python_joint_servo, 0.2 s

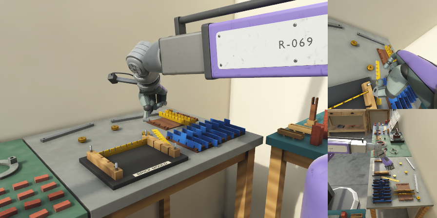R joints -13 83 101 -37 -59 63, 723 62 79, 6 -6 -100, 79 -60 9, 16, tips 17 24 105, 17 72 105, 6 37 87, -9 32 78, -18 32 70. Torso joints 697. Base. Camera -5 436 337, 83 -49 -27, -51 -86 -1
arm.servo_j([-0.225, 1.445, 0.101, -0.647, -1.032, 1.092])
arm.gripper.move(0.016)
arm.move_thumb(0.017, 0.024, 0.105)
arm.move_index(0.017, 0.072, 0.105)
arm.move_middle(0.006, 0.037, 0.087)
arm.move_ring(-0.009, 0.032, 0.078)
arm.move_little(-0.018, 0.032, 0.070)
torso.move(0.697)
base.move(0.000, 0.000, 0.000)

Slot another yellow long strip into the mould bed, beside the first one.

arm.servo_j([-0.231, 1.450, 0.120, -0.683, -1.147, 1.233])
arm.gripper.move(0.012)
arm.move_thumb(0.018, 0.026, 0.104)
arm.move_index(0.017, 0.070, 0.105)
arm.move_middle(0.006, 0.036, 0.087)
arm.move_ring(-0.009, 0.032, 0.077)
arm.move_little(-0.018, 0.032, 0.071)
